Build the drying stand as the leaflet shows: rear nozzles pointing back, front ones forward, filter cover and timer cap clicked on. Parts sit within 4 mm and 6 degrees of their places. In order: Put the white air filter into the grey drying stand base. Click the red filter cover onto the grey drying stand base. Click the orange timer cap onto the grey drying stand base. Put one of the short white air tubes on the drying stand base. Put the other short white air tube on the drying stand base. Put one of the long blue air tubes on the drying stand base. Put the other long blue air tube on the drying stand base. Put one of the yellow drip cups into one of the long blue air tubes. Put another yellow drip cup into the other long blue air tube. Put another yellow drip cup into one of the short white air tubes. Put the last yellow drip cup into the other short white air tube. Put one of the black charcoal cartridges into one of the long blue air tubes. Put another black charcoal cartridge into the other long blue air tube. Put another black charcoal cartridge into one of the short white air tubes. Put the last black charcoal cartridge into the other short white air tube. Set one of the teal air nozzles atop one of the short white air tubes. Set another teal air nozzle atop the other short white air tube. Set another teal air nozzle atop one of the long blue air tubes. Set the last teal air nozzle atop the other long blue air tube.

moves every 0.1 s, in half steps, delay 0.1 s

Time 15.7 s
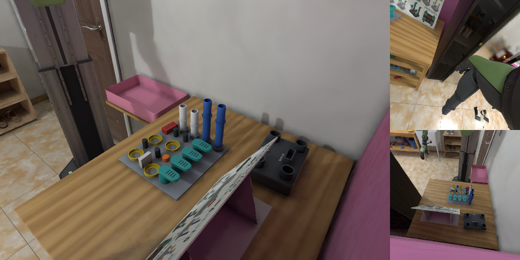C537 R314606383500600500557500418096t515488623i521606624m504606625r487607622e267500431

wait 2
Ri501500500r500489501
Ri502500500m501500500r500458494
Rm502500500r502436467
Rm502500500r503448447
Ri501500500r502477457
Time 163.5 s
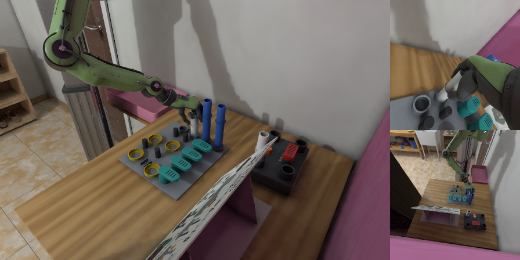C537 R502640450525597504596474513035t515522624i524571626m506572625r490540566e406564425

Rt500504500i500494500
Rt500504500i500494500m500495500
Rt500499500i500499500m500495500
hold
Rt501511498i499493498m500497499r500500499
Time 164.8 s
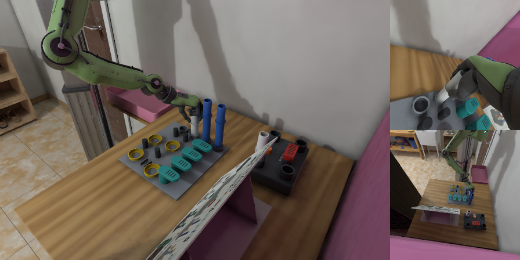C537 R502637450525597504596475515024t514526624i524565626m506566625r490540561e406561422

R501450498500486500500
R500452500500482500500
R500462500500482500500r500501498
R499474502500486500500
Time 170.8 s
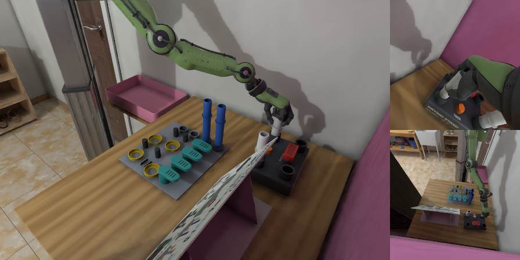C537 R577627431521598493588478458024t515526624i524564626m506565625r490543555e476563454

Rt501510498i499494498m500497499
Rt500499500i500499500m500499500
Rt500499500i500502500m500502500
Rt500498500i500503500m500503500
Rt500497500i500504500m500504500
Rt500493500i500510500m500508500r500499503
Rt500493500i499510500m500508500r500498506
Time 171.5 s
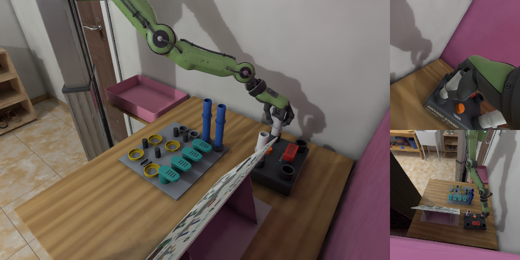C537 R577627431521598493588478458030t515523625i525568626m506568625r490543555e476563454

Rr500497507
Rt500498499m500503500r500498506
Ri500500499r500500505
hold
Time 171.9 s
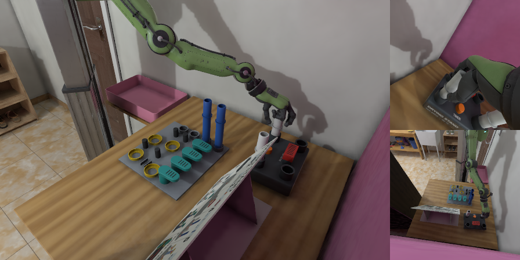C537 R577627431521598493588478458046t515516624i524577626m506576625r490540563e476563454

hold
R499494502r500500501
R499484502500502500500
R498470499500504500500
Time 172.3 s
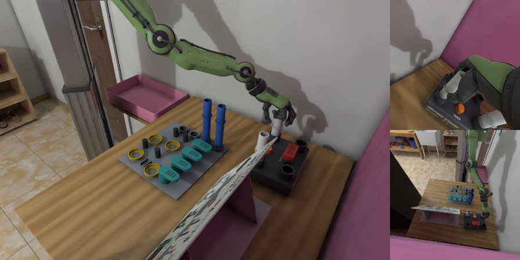C537 R577626431521597492588478458046t515516624i524577625m506577625r490540566e476563454

R500456500500506500500
R500442500500506500500
R499432502500508500500
R497438501500508500500
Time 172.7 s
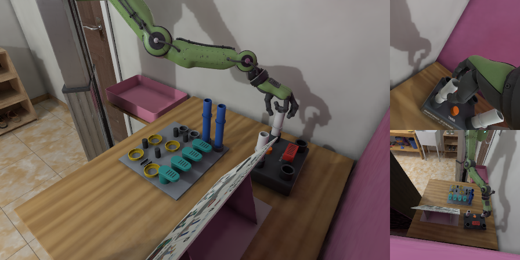C537 R577616431521597492586478455046t515516624i524577625m506577625r490540566e473564451

R497456501
R494474498499502496500
R489482496498500493500
R483488494499500491500
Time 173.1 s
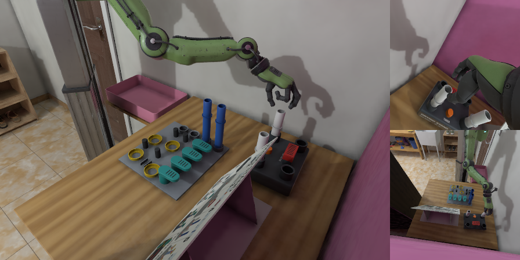C537 R576608431522597491584476452046t515516624i524577625m506577625r490540566e471564448

R479490495499498491500
R476494496499498489500
R474496495499496489500
R472502497499494489500
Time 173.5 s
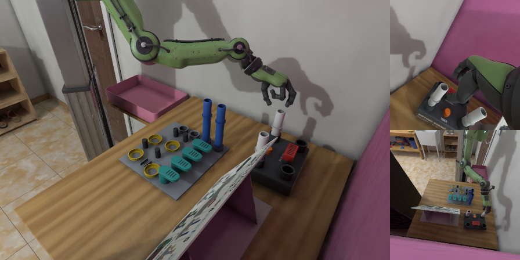C537 R572606429529595490583470453046t515516624i524577625m506577625r490540566e464566444

R467504497499492489500
R466508499499492489500
R466512501501492492500
R466516501503492492500
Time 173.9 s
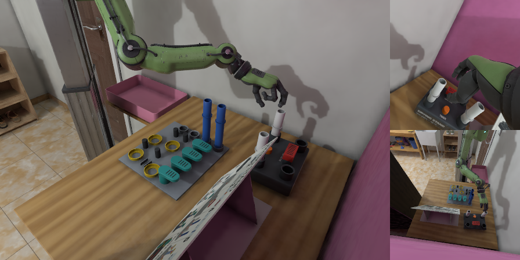C537 R566607429536593492583464458046t515516624i524577625m506577625r490540566e455568437

R466520501504492493500
R466522499506492494500
R468524500506494494500
R473522499506494496500
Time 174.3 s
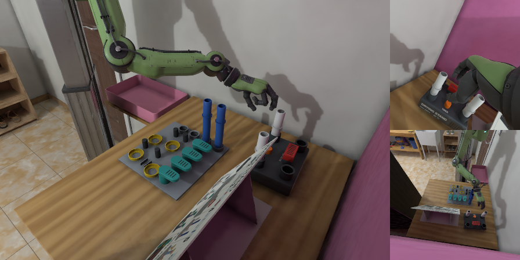C537 R559611429541591497583461461046t515516624i524577625m506577625r490540566e446568432

R477520500506496496500
R481516500505496498500
R487512502504498499500
R491506501
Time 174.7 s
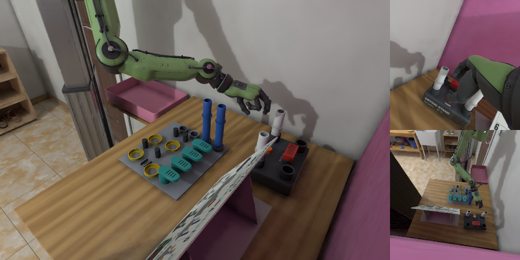C537 R555614429544590502584460462046t515516624i524577625m506577625r490540566e441567429

hold
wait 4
R502500501
hold
hold
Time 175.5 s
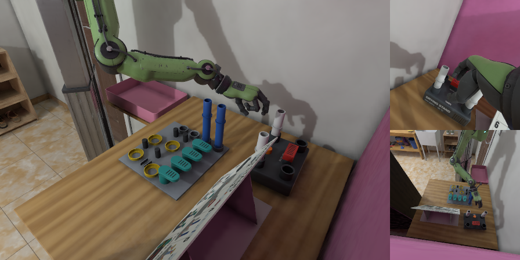C537 R554615429543590502584461462046t515516624i524577625m506577625r490540566e440567429

hold
R499496502
R499482502e500482500
R500466500e500466500
R502458501e501456503
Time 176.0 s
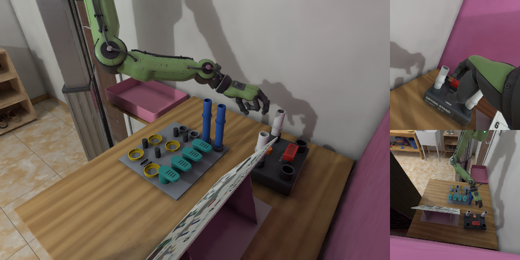C537 R554614429543590503584461462046t515516624i524577625m506577625r490540566e440566429

R500464500e501464503
R500478500e500476500
hold
hold
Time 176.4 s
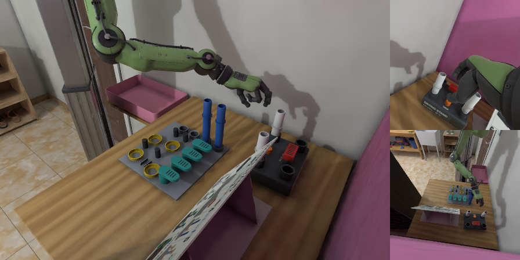C537 R554606429543590502584461462046t515516624i524577625m506577625r490540566e441558429

hold
hold
hold
R495498502501498498500
R488496504503496497500
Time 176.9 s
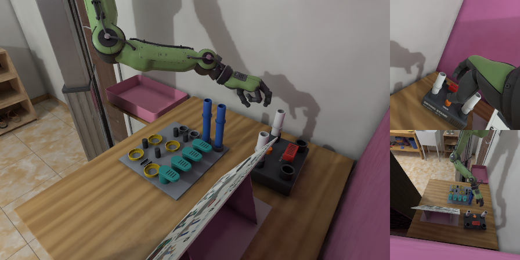C537 R554606429543590503584461462046t515516624i524577625m506577625r490540566e441558429

R479492505503494497500
R473488505503492497500
R468486506505490498500
R466484505506488496500
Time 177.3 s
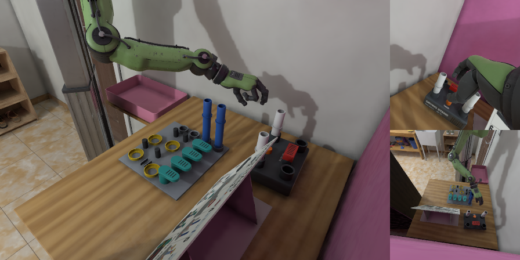C537 R551605430545589506584460464046t515516624i524577625m506577625r490540566e437556425

R465484505505488498500
R465484505504488499500
R465486505504486501500
R465486503506486502500
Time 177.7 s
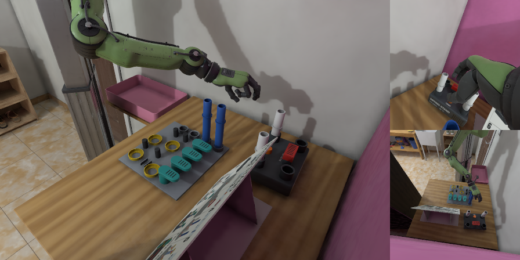C537 R544602431546588513586460470046t515516624i524577625m506577625r490540566e431549417

R467490503505486504500
R467494503504488506500
R465498503506488508500
R466502501506490508500
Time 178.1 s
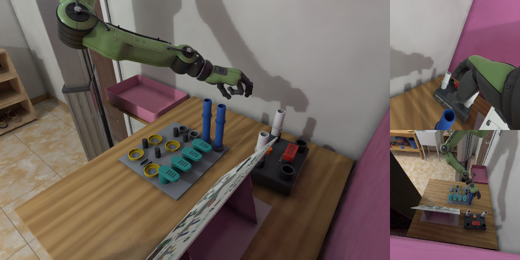C537 R537600432542589520590463477046t515516624i524577625m506577625r490540566e429539410

R466506499506492508500
R468510500505494510500
R471514498506496508500
R473518497506500508500
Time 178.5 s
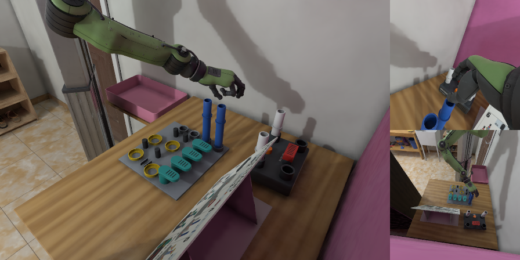C537 R530601432535590526593469482046t515516624i524577625m506577625r490540566e428531406

R480518495504502506500
R489514496503504503500
R494512498501504503500
R496508499500504500500
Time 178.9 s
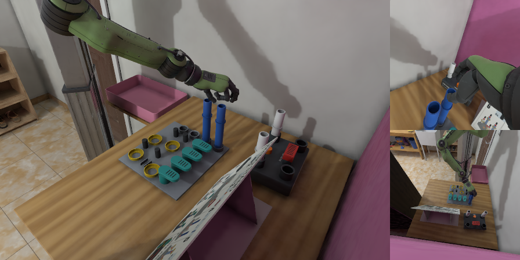C537 R526605431531591529594474480046t515516624i524577625m506577625r490540566e427531405

hold
R500502500500502500500
hold
hold
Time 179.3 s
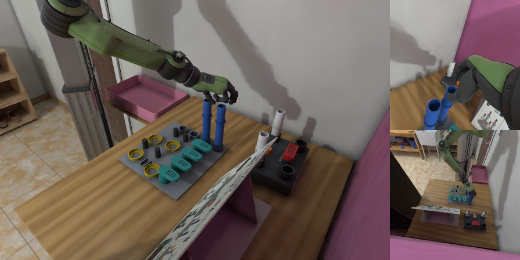C537 R525606431532591528594474478046t515516624i524577625m506577625r490540566e426532406

hold
hold
R499510502498506499500
R499522502497514501500
R497538501500518500500
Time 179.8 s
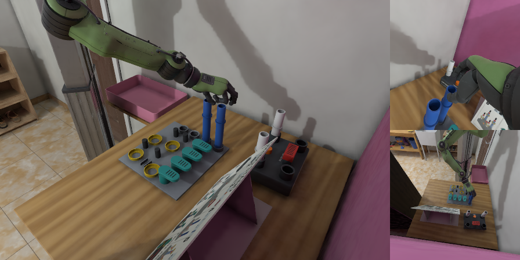C537 R525607431532591527593474475046t515516624i524577625m506577625r490540566e425533407

R497548501500516500500
R499552502500512500500
R499550502500508500500
R500540500500506500500
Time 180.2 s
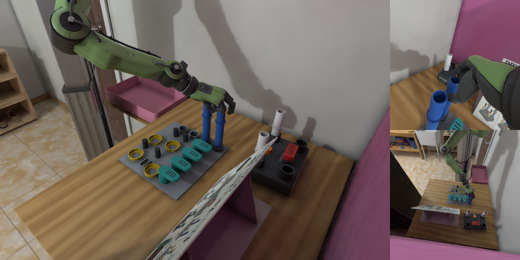C537 R525617431535591523590474466046t515516624i524577625m506577625r490540566e422546414

R500530500
R502516501
hold
R500500500
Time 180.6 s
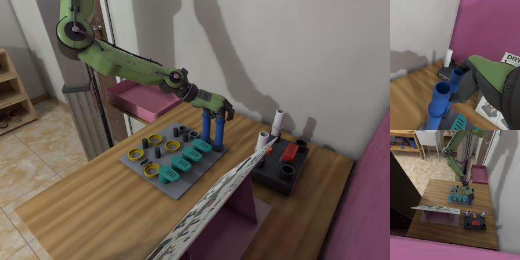C537 R525622431535591523590474464046t515516624i524577625m506577625r490540566e421552419

Rt500504500i500497500m500496500
Ri500496500m500495500
Ri500496500
Rt500504500i500496500m500495500
Ri500496500m500495500
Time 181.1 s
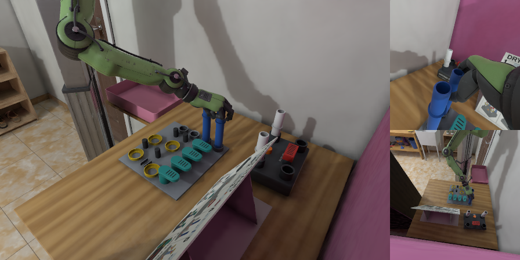C537 R525622431535591522590474464038t515519624i524573625m506572625r490540566e421552420

Ri500496500m500495500
Rt500503500i500496500m500495500
Ri500496500m500495500
Rt500503500i500496500m500495500
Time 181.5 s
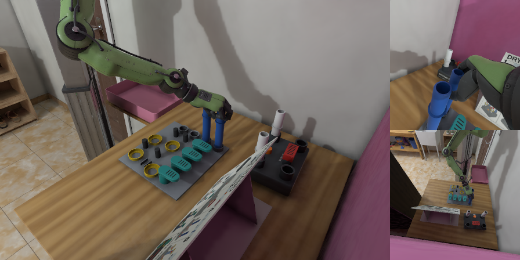C537 R525622431535591522590474464030t515522624i524568625m506567625r490540566e421552419

Rt500498500i500496500m500501500
Rt500504500i500499500m500498499
Rt501514497i499496498m500494497r500500498
Rt502524494i498492497m499489496r500500497
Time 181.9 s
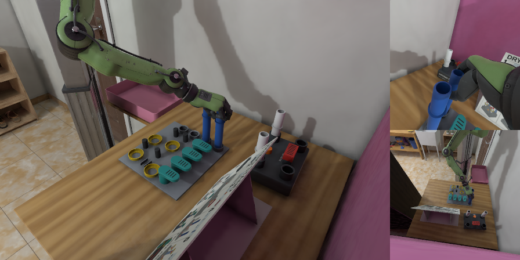C537 R525622431535591522590474464028t515522624i524566625m506565625r490540566e421552419

Rt502521494i498491497
R500498500t502521494i499490497m499489496r500500497
R500490500i499489497m500489496r500500497
R502482501t502522494
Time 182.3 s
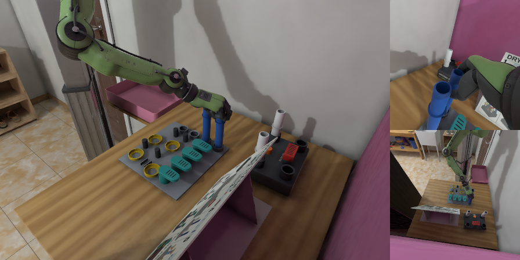C537 R525622431535591522590474464024t515525624i523566625m505564625r490540563e421552419

R502474501500498500500m500489495r500500497
R499468502500496500500t502523493m500488495
R500458500500492500500t502524492i498489497r500501497
R502452501500490500500
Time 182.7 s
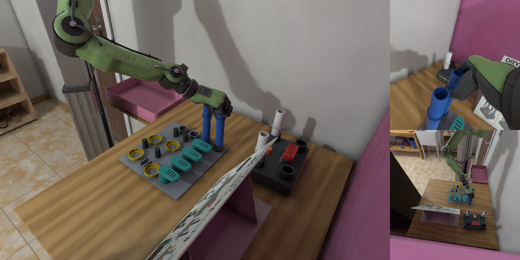C537 R525617431535591523590474465024t515525624i524565625m506563625r490540559e421547416

R502452501500486500500
R500460500500484500500i499489497r500501499
R500472500500486500500
R502480501500492500500
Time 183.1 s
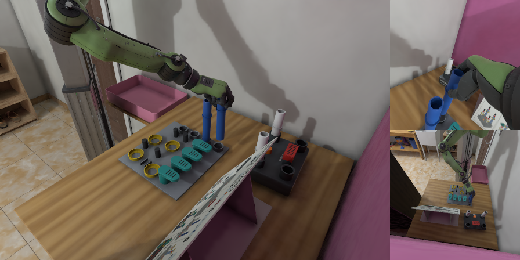C537 R525608431533591526593474474024t515525624i523565625m506563625r490542557e424536408

R502490501500496500500t501524493r500501499
hold
hold
hold
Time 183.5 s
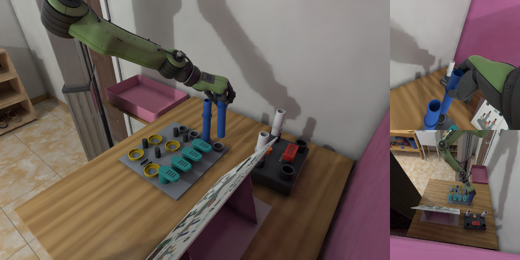C537 R525606431532591527594474477024t515525624i524565625m507563625r490543556e426532406

hold
R504494499
R512488496501502498500
R530478487499510496500
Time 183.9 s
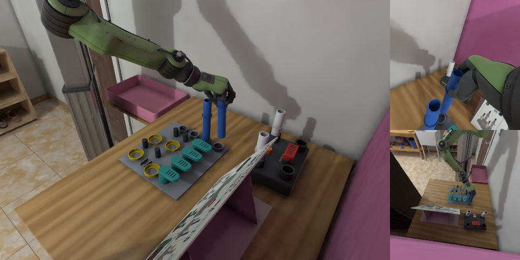C537 R526605431532591527594474477024t514525624i524564625m507563625r490543556e426532406

R545468480498516493500t503525492
R555460477499522491500
R559458476499526491500
R559456476499528489500
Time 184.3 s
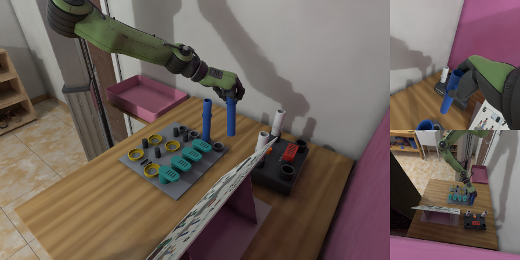C537 R534599427538590523590470468024t514525624i524564625m507563625r490543556e429532406

R557456477499528489500
R556458479501526490500
R553460482501526490500
R553462482501524492500
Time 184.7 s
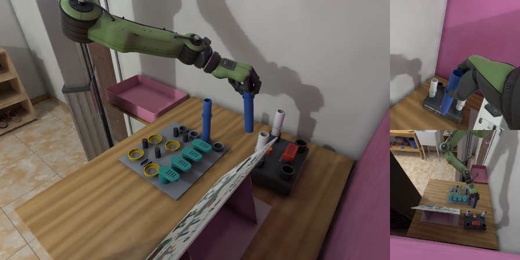C537 R546591422548586515580464451024t514525624i524564625m507563625r490543556e434537409

R553464482500524494500
R554466478499524496500
R553464474499524497500t504525492
R553464468498524499500
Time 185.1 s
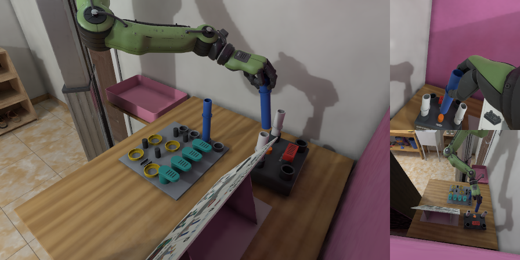C537 R556583418554584506568461438024t514525624i524564625m507563625r490543556e441544416

R550462460497524501500
R547460451497524503500
R541456442499526504500
R536454438501526504500
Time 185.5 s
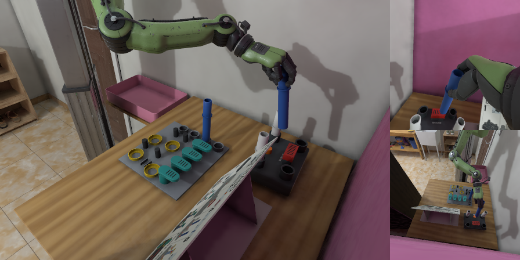C537 R567576410553585496557461428024t515525624i524565625m507563625r490543556e452547423

R528454436502526507500
R518458443504524508500
R510464453504520506500
R504472465503514503500
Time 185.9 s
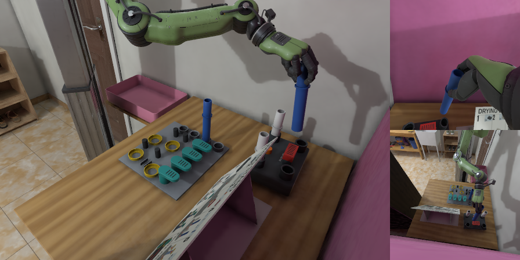C537 R573568397548587489545464418024t515525624i524565625m507563625r490543556e464544427

R500480475501510503500
R498490487
R499494496500502500500
hold
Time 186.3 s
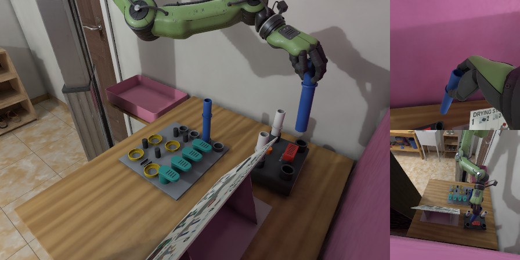C537 R574564392545588487540467414024t515525624i524565625m507563625r490543556e469541428

hold
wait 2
R497500501
hold
hold
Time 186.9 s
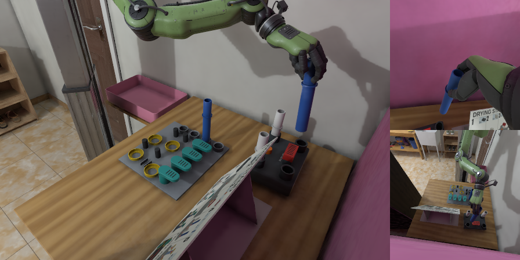C537 R574564392545588486539467414024t515525624i524565625m507563625r490543556e468541428

hold
R500502500
R500512500e502514501
R500528500e502530501
R499544502e500544500
R502552501e499548502
